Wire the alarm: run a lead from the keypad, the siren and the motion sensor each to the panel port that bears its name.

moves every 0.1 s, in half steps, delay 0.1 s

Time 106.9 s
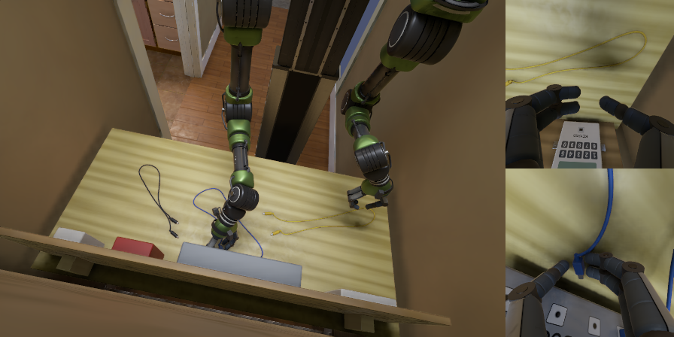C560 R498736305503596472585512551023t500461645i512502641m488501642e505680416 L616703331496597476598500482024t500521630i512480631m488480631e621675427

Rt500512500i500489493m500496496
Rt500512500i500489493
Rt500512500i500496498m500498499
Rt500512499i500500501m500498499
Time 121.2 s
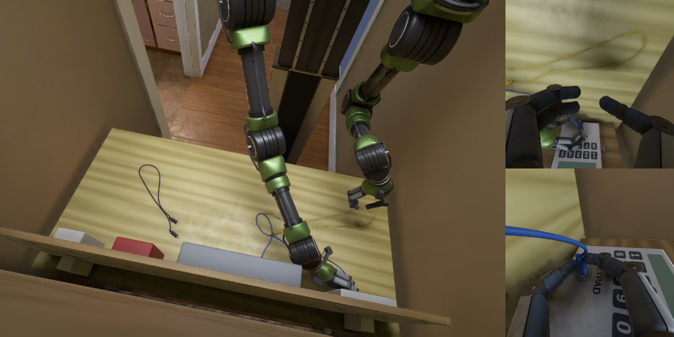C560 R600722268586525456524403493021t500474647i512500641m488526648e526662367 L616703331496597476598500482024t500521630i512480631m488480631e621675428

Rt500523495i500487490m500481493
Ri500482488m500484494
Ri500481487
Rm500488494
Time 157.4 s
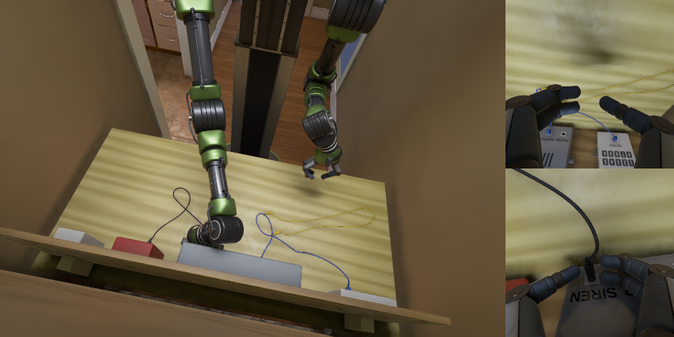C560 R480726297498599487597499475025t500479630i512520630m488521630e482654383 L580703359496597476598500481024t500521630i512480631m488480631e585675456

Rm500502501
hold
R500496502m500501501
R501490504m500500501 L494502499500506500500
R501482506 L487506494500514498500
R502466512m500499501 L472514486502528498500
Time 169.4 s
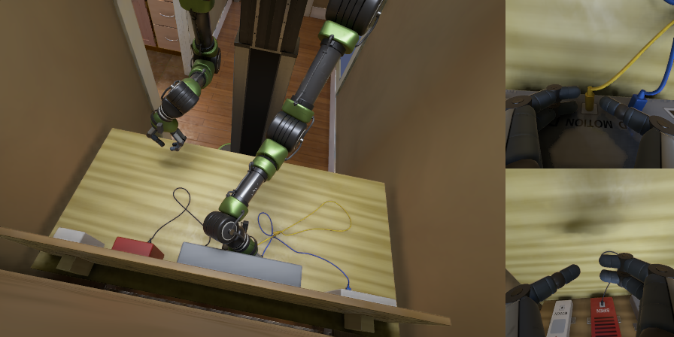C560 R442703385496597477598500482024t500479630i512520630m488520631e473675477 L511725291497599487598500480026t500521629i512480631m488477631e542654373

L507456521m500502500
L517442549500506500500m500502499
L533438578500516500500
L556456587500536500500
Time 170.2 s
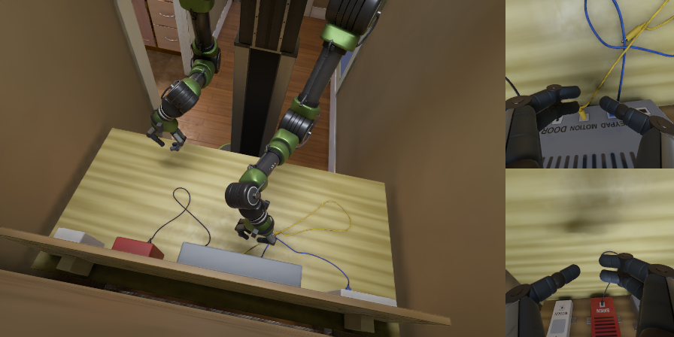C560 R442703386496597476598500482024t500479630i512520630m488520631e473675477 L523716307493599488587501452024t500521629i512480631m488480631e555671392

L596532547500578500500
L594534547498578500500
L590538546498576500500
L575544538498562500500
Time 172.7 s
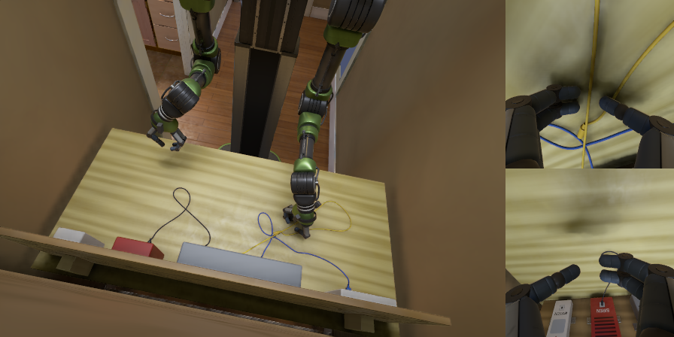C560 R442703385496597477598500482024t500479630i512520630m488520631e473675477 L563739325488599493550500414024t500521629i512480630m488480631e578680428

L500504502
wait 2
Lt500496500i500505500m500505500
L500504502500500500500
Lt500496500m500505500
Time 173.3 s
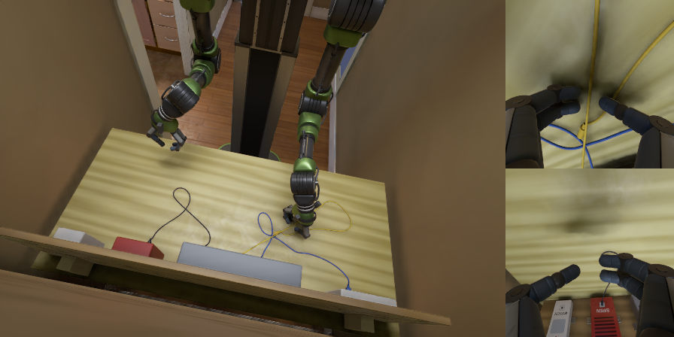C560 R442703385496597476598500482024t500479630i512520630m488520631e473675477 L563739325489599493550500414023t500520629i512481630m488481631e578680428

Lt500496501i500504501m500505500
Lt500496501i500504501m500505500
Lt500496501i500504501m500505500
Lt500496500i500505500m500505500
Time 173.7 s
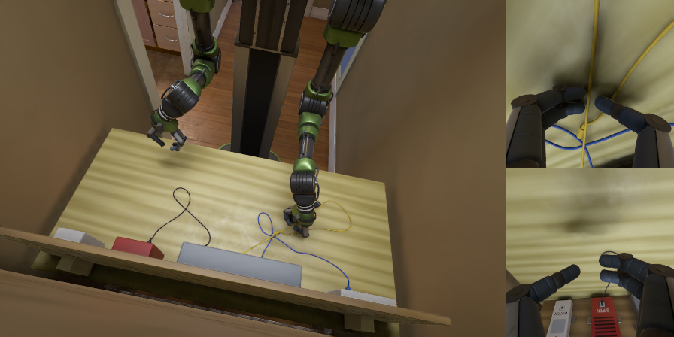C560 R442703385496597476598500482024t500479630i512520630m488520631e473675477 L562739324489599493551500414010t500514629i512487630m488488631e578680428

Lt500496500i500505500m500505500
Lt500496500i500505500m500505500
Lt500496501i500504501m500505500
Lt500496501i500504501m500505500
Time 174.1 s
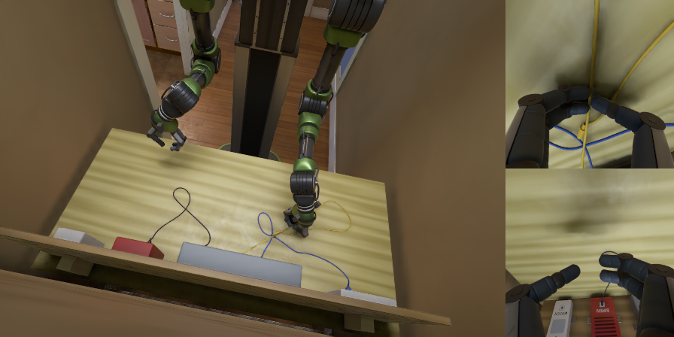C560 R442703385496597477598500482024t500479630i512520630m488520631e473675477 L562740324489599493551500414000t500510629i512493630m488493631e578680428

Lt500496501i500504501m500505500
Lt500495500i500505500m500505499
Lt500495500i500505500m500504499
Lt500498499i500502499m500503498
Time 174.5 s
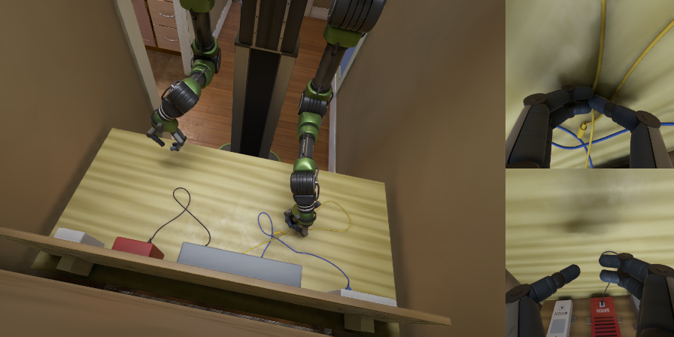C560 R442703385496597476598500482024t500479630i512520630m488520631e473675477 L563739324489599493551499414000t500507630i512496632m488496632e578680428

Lt500495497i500504498m500505497
Lt500493495i500506496m500507496
Lt500492495m500508495
hold
Lm500507496
hold
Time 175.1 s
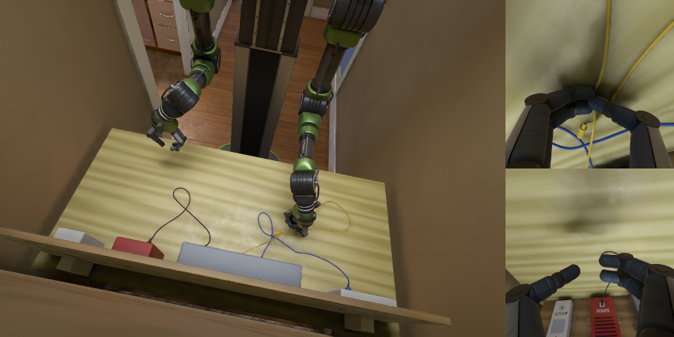C560 R442703385496597476598500482024t500479630i512520630m488520631e473675477 L562739324489599493551500414000t500506629i512497631m488498631e578680428

hold
L501496504
L499484506
L495464509500496500500
L485448516500494500500
L466452535500484500500t500494497i500504498m500505497
L447466557500476500500t500496498i500503498m500504498
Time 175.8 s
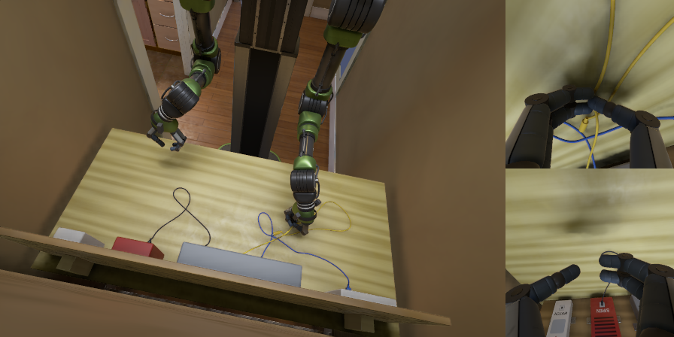C560 R442703385496597477598500482024t500479630i512520630m488520631e473675477 L562735325489599493552500414000t500506629i512497631m488498631e578680429

L432484573500470500500
L428496576500468500500
L440518564500472500500
L457534544500480500500
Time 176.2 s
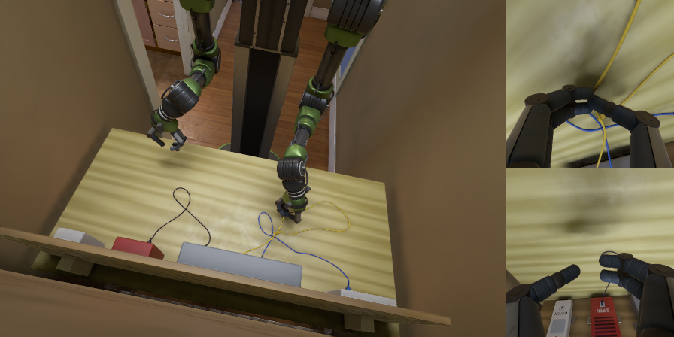C560 R442703385496597477598500482024t500479630i512520630m488520631e473675476 L552732335490599491563500423000t500506630i512497631m488498631e580680433

L478540527
L490534513
L497522506
hold
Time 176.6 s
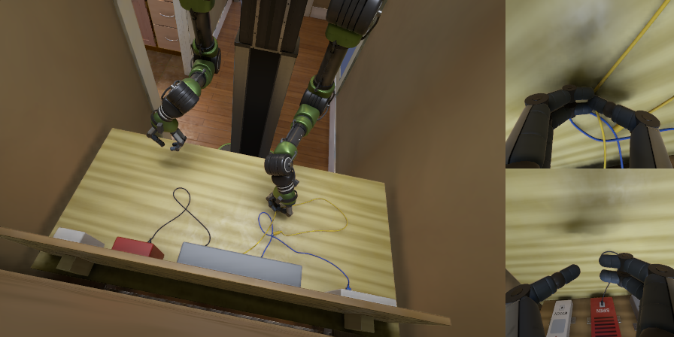C560 R442703385496597477598500482024t500479630i512520630m488520631e473675477 L547736340491599490570499428000t500506630i512497631m488498631e581680434

hold
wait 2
Lt500498498i500501499m500502498
Lt500505499i500494499m500494499
Lt500512500i500486500m500486499
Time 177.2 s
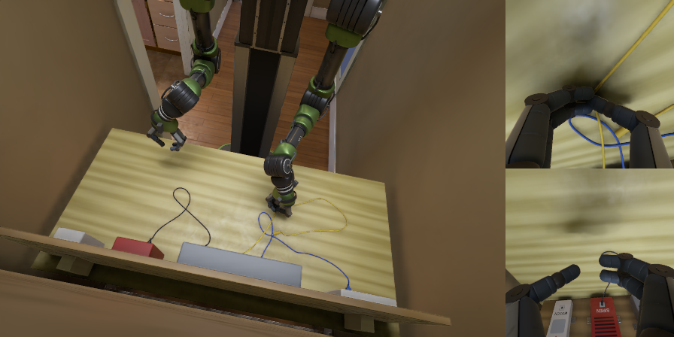C560 R442703385496597477598500482024t500479630i512520630m488520631e473675477 L547738341491599491570500428000t500506629i512496631m488497631e581680434

Lt500514500i500484500m500486499
Lm500487500
Lt500505500
hold
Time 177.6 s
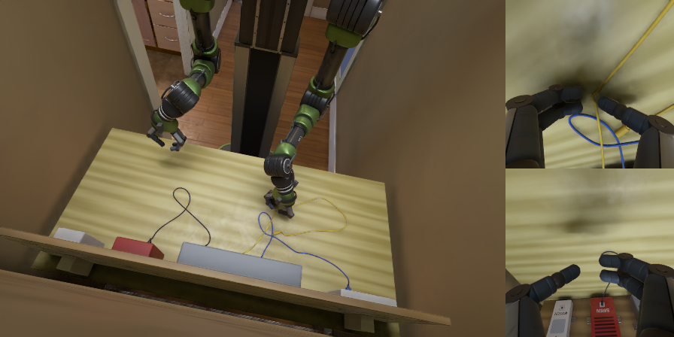C560 R442703385496597477598500482024t500479630i512520630m488520631e473675477 L547738341491599491570500428021t500520629i512481630m488483630e581680434

hold
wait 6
L500492502
L500482500
L500464498500502500500
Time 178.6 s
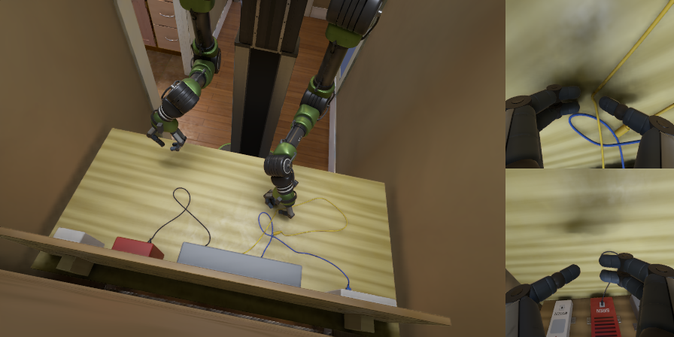C560 R442703385496597477598500482024t500479630i512520630m488520631e473675477 L547738341491599491570500428024t500521629i512480630m488480630e581680434

L500446490500506500500
L502422462502522500500
L503410430504538503500
L501430397502556502500
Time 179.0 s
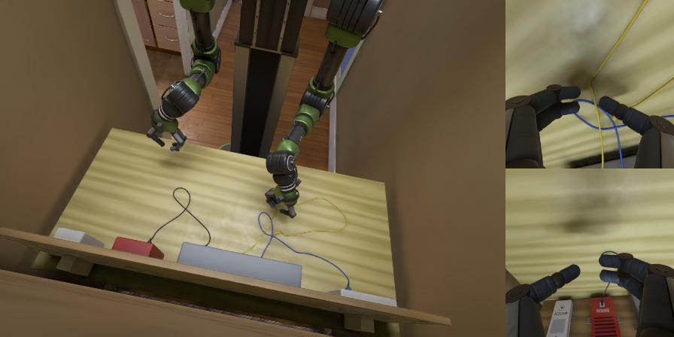C560 R442703385496597476598500482024t500479630i512520630m488520631e473675477 L547729338490599492565500424024t500521629i512480630m488480630e581680433

L504466383500564500500
L503510399496556499500
L503536428496540499500
L504542460496522499500
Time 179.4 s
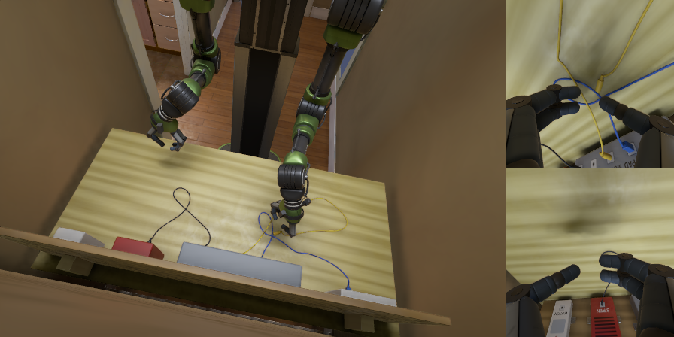C560 R442703385496597477598500482024t500479630i512520630m488520631e473675477 L547724321488599496539501408024t500521629i512480630m488480630e575680421

L502534484
L501520496
hold
hold
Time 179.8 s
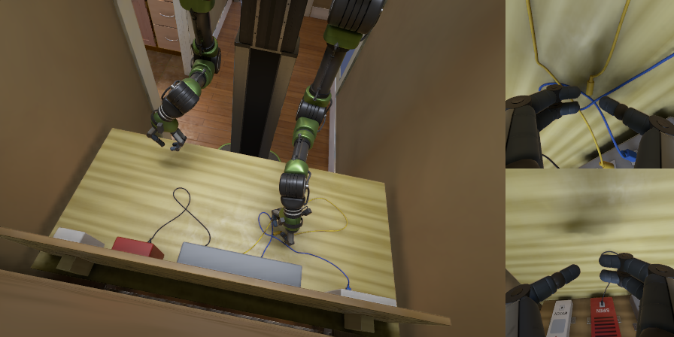C560 R442703385496597476598500482024t500479630i512520630m488520631e473675477 L547730317488599496533500405024t500521629i512480630m488480630e575680418

hold
hold
hold
L502506500500502500500
L504516499
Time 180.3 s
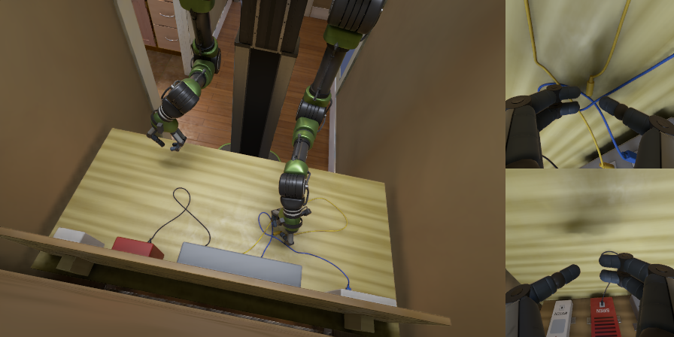C560 R442703385496597477598500482024t500479630i512520630m488520631e473675477 L547730317488599496533500405024t500521629i512480630m488480630e575680418

L505530495
L505540493500502500500
L505542495
L502538498
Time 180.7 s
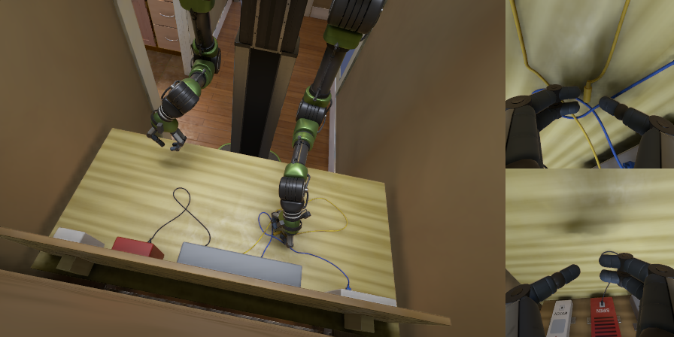C560 R442703385496597477598500482024t500479630i512520630m488520631e473675477 L548735316488599496532500405024t500521629i512480630m488480630e575680418

L502528502
L502520502
hold
hold
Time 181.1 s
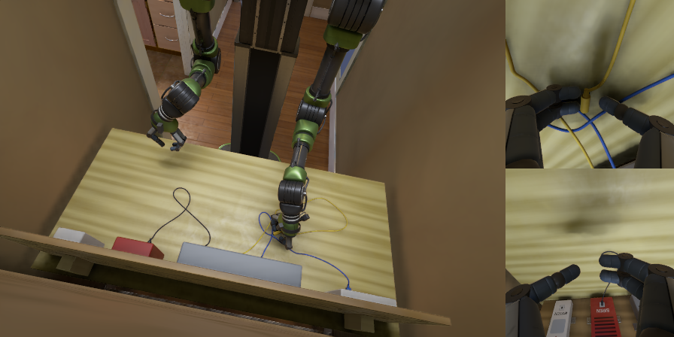C560 R442703385496597477598500482024t500479630i512520630m488520631e473675477 L548739316488599496531500405023t500520629i512480630m488480630e575680417

hold
Lt500501501
Li500500501
Lm500500501
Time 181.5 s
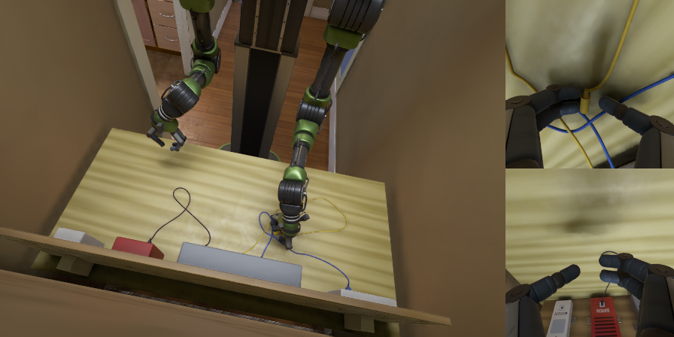C560 R442703385496597477598500482024t500479630i512520630m488520631e473675477 L548739316488599496531500405023t500520629i512480630m488480630e575680417

Lt500497501i500504501m500504501
Lt500496500m500505500
Lt500496500i500505500m500505499
Lt500495500i500505500m500506499
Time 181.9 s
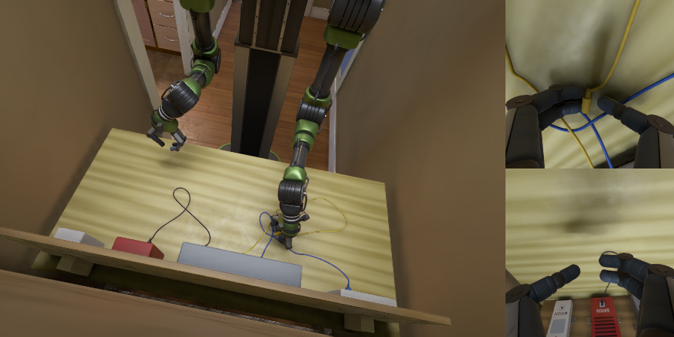C560 R442703385496597476598500482024t500479630i512520630m488520631e473675477 L548739316488599496531500405017t500518629i512483630m488483631e575680417

Li500505500m500505500
Lt500496500i500504500m500505500
Lt500496500i500504500m500505500
Lt500501501i500504501m500499500
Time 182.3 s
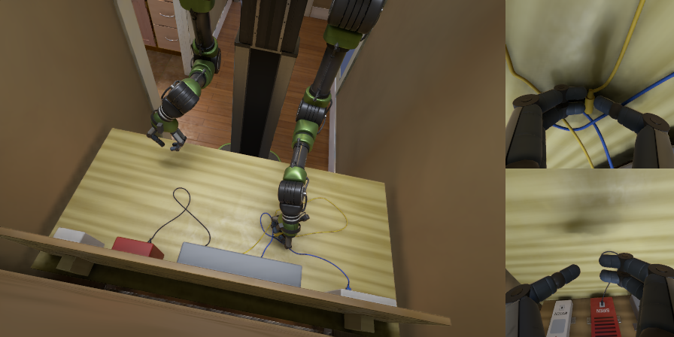C560 R442703385496597477598500482024t500479630i512520630m488520631e473675477 L548740316488599496531500405008t500513629i512488630m488488631e575680417

Li500504501m500499500
Lt500499500i500501500m500503499
Lt500494497i500503498m500506497
Lt500491495i500505497m500508496
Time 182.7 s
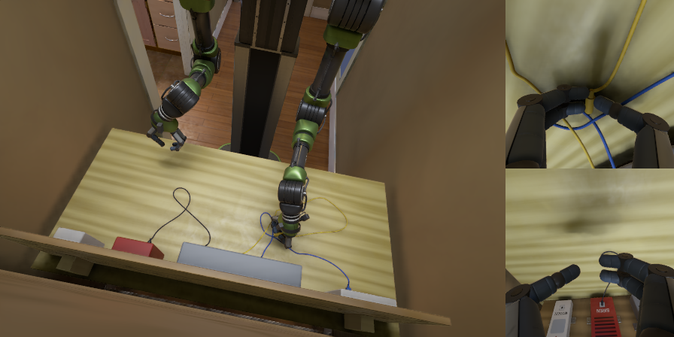C560 R442703385496597476598500482024t500479630i512520630m488520631e473675477 L548739316488599496531500405007t500513629i512491631m488489631e575680417

Lt500491495i500505497m500508496
Li500505497
hold
hold
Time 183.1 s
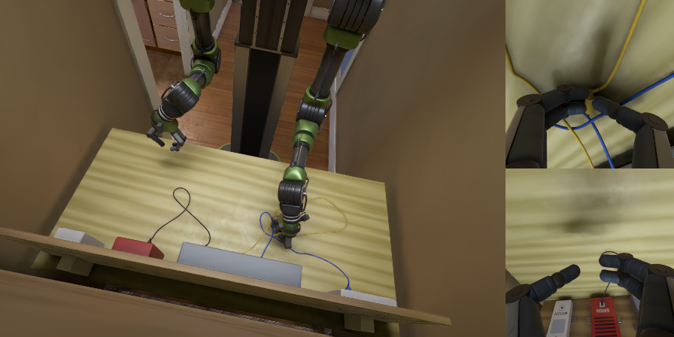C560 R442703385496597477598500482024t500479630i512520630m488520631e473675477 L548740316488599496531500405004t500512628i512491630m488489630e575680417

L505496505
L509490505
L515472508
L515452508
L496432512501496504500
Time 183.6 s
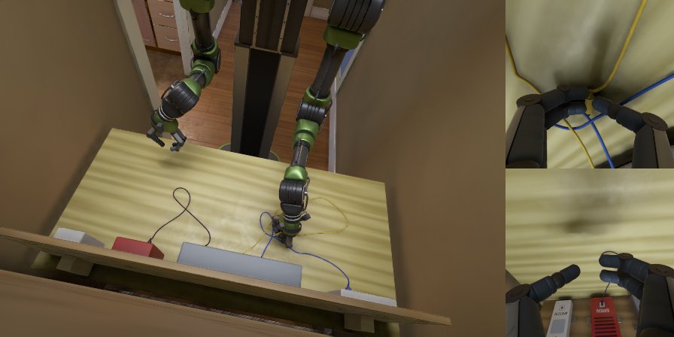C560 R442703385496597477598500482024t500479630i512520630m488520631e473675477 L549739316488599496531500405004t500511628i512491630m488490630e575680418

L468418513504490511500
L424418519511480520500
L387424523518470529500
L360432529523464536500
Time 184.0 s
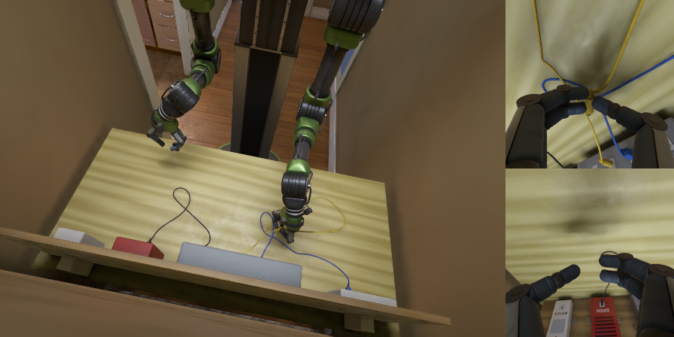C560 R442703385496597477598500482024t500479630i512520630m488520631e473675477 L545727318483599497536503407004t500511628i512491630m488490630e575680418

L348438532525460538500
L341446535525458538500
L339454536525456536500
L334468538525454534500
